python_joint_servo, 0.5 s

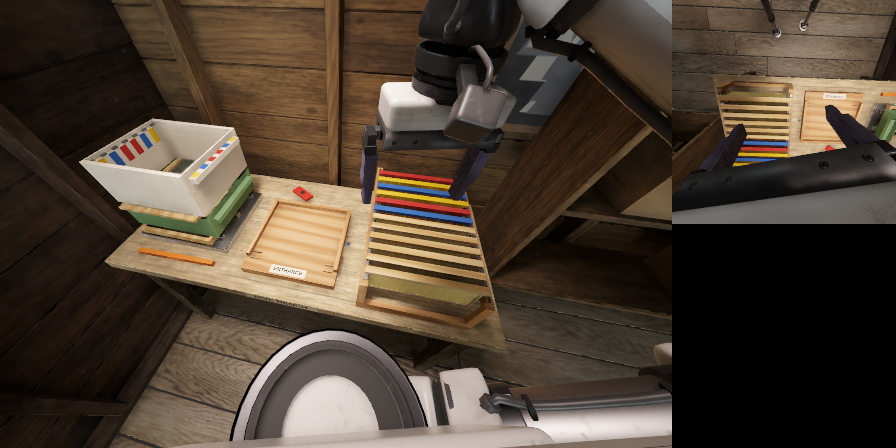R joints 96 112 -41 120 -42 115 -135, 468 -117 537, 0 0 -100, 0 100 0, 110. Torso joints 683. Base. Camera 248 -4 731, 65 -4 -76, -5 -100 0
arm.servo_j([1.671, 1.956, -0.709, 2.086, -0.731, 2.011, -2.349])
arm.gripper.move(0.110)
torso.move(0.683)
base.move(0.000, 0.000, 0.000)

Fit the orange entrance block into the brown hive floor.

base.move(0.007, 0.083, -0.068)
